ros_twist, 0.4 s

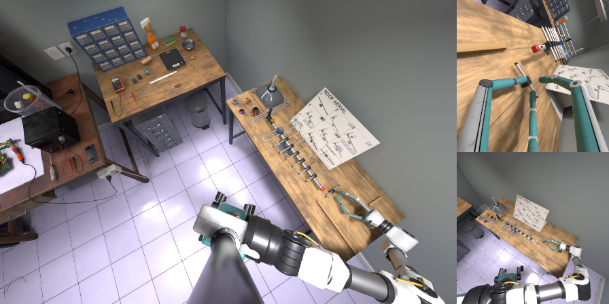R 405 -552 57, 49 76 -42, 84 -28 46, 31, tips 0 -23 199, 19 11 199, -19 11 199. Base. Camera 67 7 1036, 34 14 -93, 36 -93 -1

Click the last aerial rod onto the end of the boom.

twist: {linear: {x: 0.014, y: 0.027, z: 0.031}, angular: {x: -0.91, y: 0.09, z: 1.00}}
gripper: {position: 0.036}
thumb: {thumb_x: 0.000, thumb_y: 0.000, thumb_z: 0.000}
index: {index_x: 0.000, index_y: 0.000, index_z: 0.000}
middle: {middle_x: 0.000, middle_y: 0.000, middle_z: 0.000}
cmd_vel: {linear: {x: 0.000, y: 0.000}, angular: {z: 0.000}}
